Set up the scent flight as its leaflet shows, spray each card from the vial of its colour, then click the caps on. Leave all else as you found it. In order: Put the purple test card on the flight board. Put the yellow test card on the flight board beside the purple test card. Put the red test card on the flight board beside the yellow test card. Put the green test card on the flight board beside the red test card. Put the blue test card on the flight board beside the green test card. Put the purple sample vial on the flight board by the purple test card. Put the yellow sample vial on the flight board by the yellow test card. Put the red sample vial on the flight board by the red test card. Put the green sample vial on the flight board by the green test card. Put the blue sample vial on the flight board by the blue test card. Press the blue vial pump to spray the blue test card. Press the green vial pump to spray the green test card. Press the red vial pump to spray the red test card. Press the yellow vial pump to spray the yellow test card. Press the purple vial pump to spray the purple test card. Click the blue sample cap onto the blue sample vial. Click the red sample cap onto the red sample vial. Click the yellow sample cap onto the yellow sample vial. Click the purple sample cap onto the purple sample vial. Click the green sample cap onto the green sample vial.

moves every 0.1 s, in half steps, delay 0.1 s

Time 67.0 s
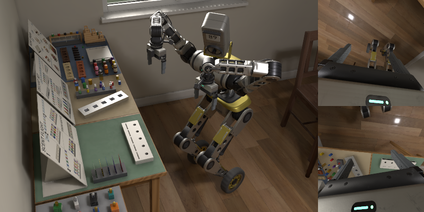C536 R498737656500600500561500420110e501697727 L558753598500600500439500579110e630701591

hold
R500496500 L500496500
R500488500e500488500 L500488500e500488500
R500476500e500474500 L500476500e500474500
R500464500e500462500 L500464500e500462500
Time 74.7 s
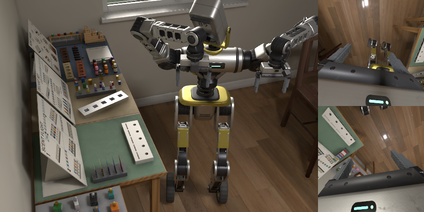C536 R535695548500600500600500495096e483653596 L621708560500600500400500502110e671657611

R431562484500558500460
R428564484500570500460
R429564481500570500461e446540503
R429566481500570500500e445550497
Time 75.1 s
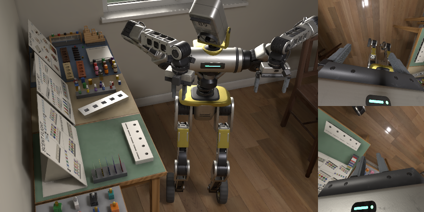C536 R520708544500600500589500454023e473658597 L621708560500600500400500502110e671657611

R426568480500570500500e445554497
R427566482500572500500e453548502
R429566481500572500500e455552503
R429566481498570501500e458556503
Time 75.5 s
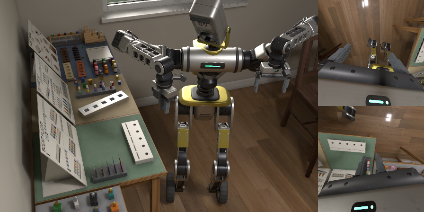C536 R503725540501600500548500412024e459671597 L621708560500600500400500502110e671657611

R429566481498570501500e461556504
R427566482500570500500e465556504
R427566482500570500500e471552505
R427566482501570502500e473552506
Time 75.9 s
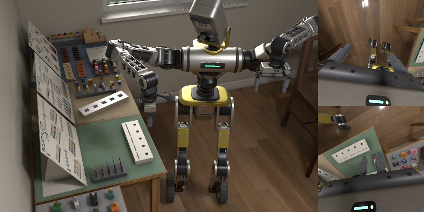C536 R489737536501600500505500400024e453680598 L621708560500600500400500502110e671657611

R429566481501572502500
R429566481498572501500
R429566481498570501500e485540506
R429566481500570500500
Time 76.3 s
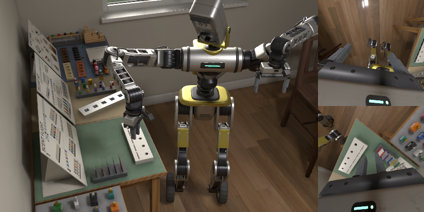C536 R474751532500600500454500411024e449690599 L621708560500600500400500502110e671657611

R427566482500570500500
R429566481498570501500
R433566483498568501500
R445558485498556501500e500532488
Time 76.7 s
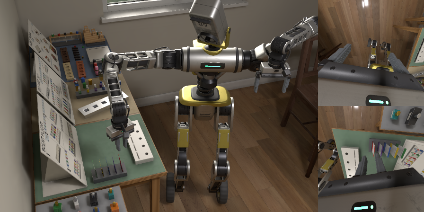C536 R459766528500600500416500446024e447697598 L621708560500600500400500502110e671657611

R462546490498538501500
R478528494500520500500
R491514496
hold
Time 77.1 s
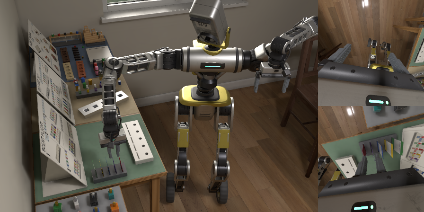C536 R451774526500600500405500469024e448702596 L621708560500600500400500502110e671657611

R500502500
hold
hold
R499510505
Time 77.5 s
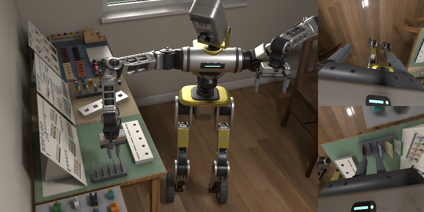C536 R451775526500600500405500469024e448702596 L621708560500600500400500502110e671657611

R499522510
R500532507
R501536502
R500528500
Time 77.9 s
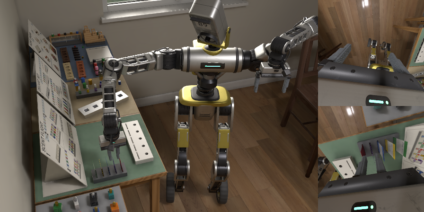C536 R451780528500600500405500468024e447704597 L621708560500600500400500502110e671657611

R500516500
R500506500498500501500
hold
hold
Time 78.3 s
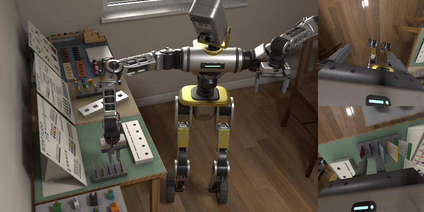C536 R451783528500600500405500468024e447705596 L621708560500600500400500502110e671657611

R500500500500500500476
hold
hold
hold
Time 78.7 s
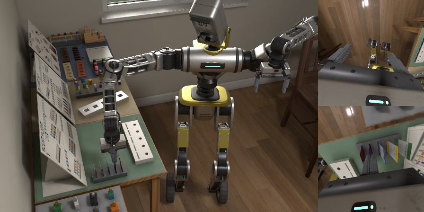C536 R451783528500600500405500469000e447705596 L621708560500600500400500502110e671657611

R500496500
R500470500
R500440500
R500414500
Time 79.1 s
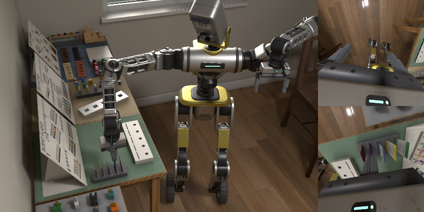C536 R451779528500600500405500468000e447704597 L621708559500600500400500502110e671657611

R500402504
R502404524
R504420551e479480551
R505446578e471494574
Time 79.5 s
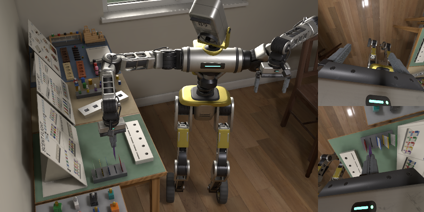C536 R451759531500600499405500468000e445699602 L621708559500600500400500502110e671657611

R507472597
R509492608
R510498610
R510500610
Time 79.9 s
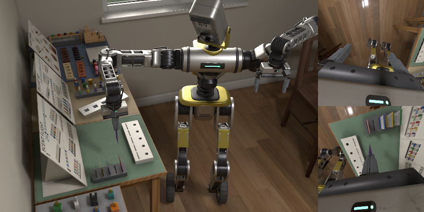C536 R453753552500600499405499468000e439702620 L621708560500600500400500502110e671657611

R509502608
R509502608
R510502610
R510502610e522550591
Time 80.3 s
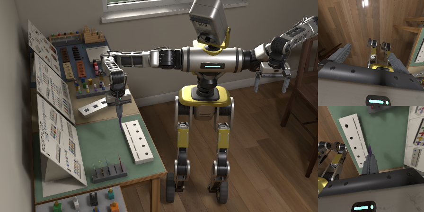C536 R455753574500600499405499469000e437716640 L621708560500600500400500502110e671657611

R510506610e530532600
R509516608e540514613
R508530602e550496614
R506558575e548472599
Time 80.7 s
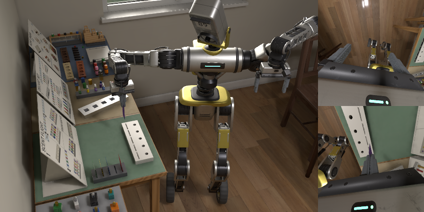C536 R457756597500600499405499469000e444724662 L621708560500600500400500502110e671657611

R503580545e537466569
R500580521
R501566506
R501544502500502500500
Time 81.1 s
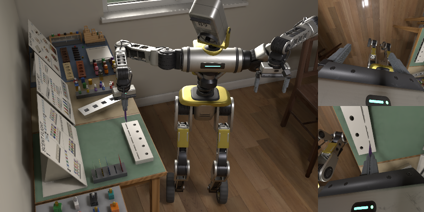C536 R458771606500600500405500468000e452719678 L621708560500600500400500502110e671657611

R500522500
R500508500
hold
hold
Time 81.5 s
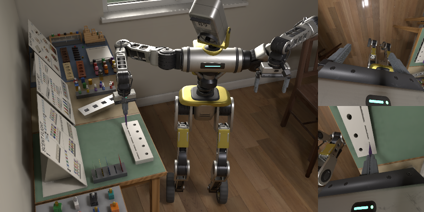C536 R458776606500600500405500469000e452719678 L621708560500600500400500502110e671657611

hold
hold
R501508497
R502516496
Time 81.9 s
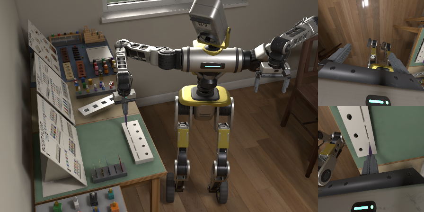C536 R458776606500600500405500469000e452719678 L621708560500600500400500502110e671657611

R503516498
R500514500
R500512500
R500510500
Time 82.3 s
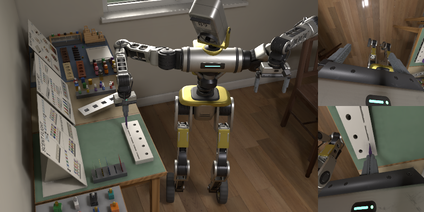C536 R458779605500600500405500469000e451718677 L621708560500600500400500502110e671657611

R500506500e501504502
Re502508499
hold
hold
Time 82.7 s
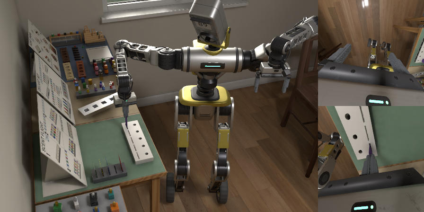C536 R458780605500600500405500469000e451719677 L621708560500600500400500502110e671657611

R500510500
R500520500500498500524
R500516500
hold
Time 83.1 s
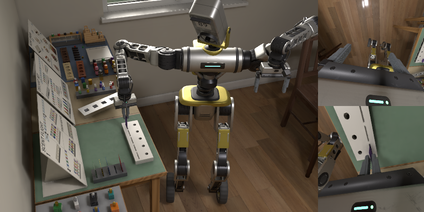C536 R458783605500600500405500469022e451719677 L621708560500600500400500502110e671657611

hold
R500496500
R501472497
R497450488
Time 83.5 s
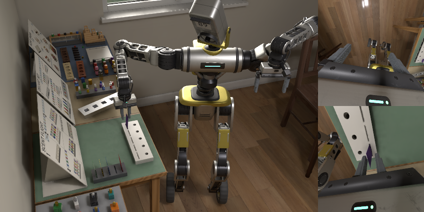C536 R458782605500600500405500468024e451719677 L621708560500600500400500502110e671657611

R489448458e473502458
R479460424e454500420
R475478404e449490403
R474490399e456482399
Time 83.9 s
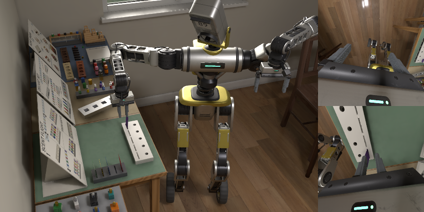C536 R455772594500600500405500468024e446718668 L621708560500600500400500502110e671657611

R476496398e465480395
R473498398
R473500398
R474502399
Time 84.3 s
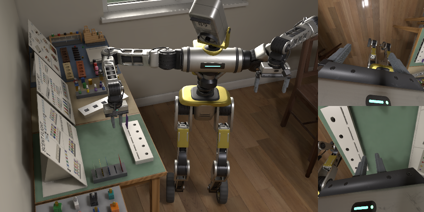C536 R450771572500600500405500468024e438714646 L621708560500600500400500502110e671657611

R474502399500500500500
R474500399
R473500398
R472502399e523480404
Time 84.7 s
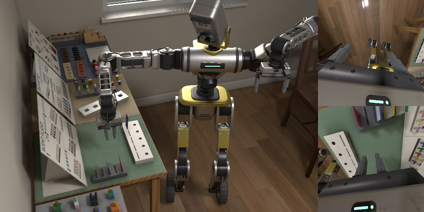C536 R444771551500600501405501469024e437709624 L621708560500600500400500502110e671657611

R472502399
R474502402
R479508420
R483510438
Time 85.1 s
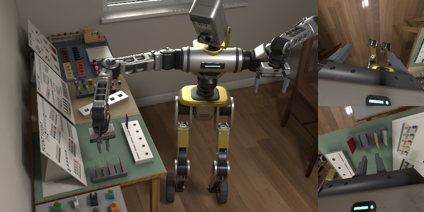C536 R439772530500600501405501469024e444706603 L621708560500600500400500502110e671657611

R488510463
R493508483
hold
hold
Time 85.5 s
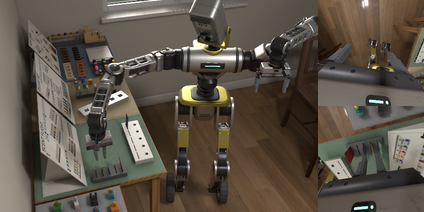C536 R437774523500600501405500469024e449708593 L621708560500600500400500502110e671657611

hold
hold
R498514501
R498526504
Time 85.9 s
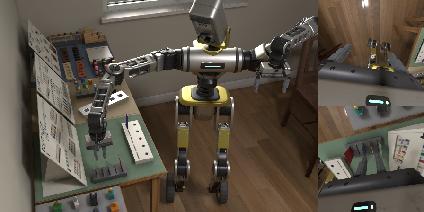C536 R437774523500600500405500469024e449708593 L621708560500600500400500502110e671657611

R498536504
R499538503
R500530500
R500518500
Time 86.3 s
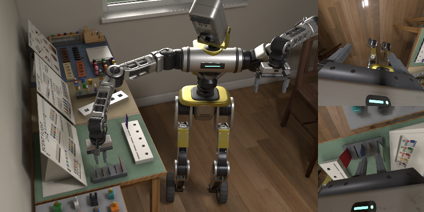C536 R437781523500600500405500469024e449710593 L621708560500600500400500502110e671657611

hold
R502502499
R502500499498500501476
R500500500
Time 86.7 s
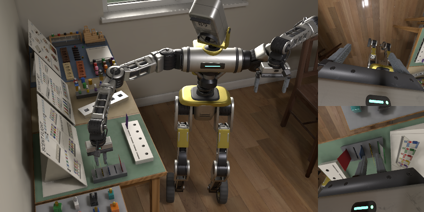C536 R437783523500600500405500469023e450711592 L621708560500600500400500502110e671657611

hold
hold
R500496500
R500472500
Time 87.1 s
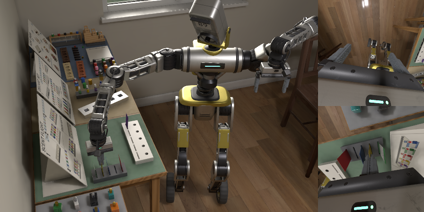C536 R437783523500600500405499469000e449711593 L621708560500600500400500502110e671657611

R500444500
R500418500
R501404502
R508406518
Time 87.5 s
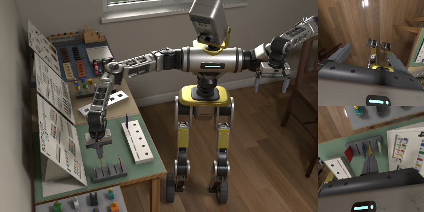C536 R437770523500600499405499469000e448707594 L621708560500600500400500502110e671657611

R516418539502500499500e479466544
R524444565
R533468585
R534488596
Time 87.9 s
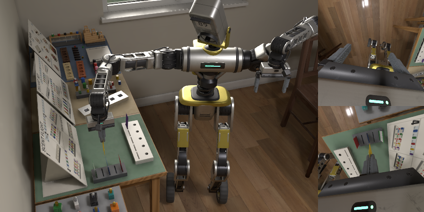C536 R441755534500600500405500469000e444701603 L621708560500600500400500502110e671657611

R535496597
R538500598
R538500598
R538500598
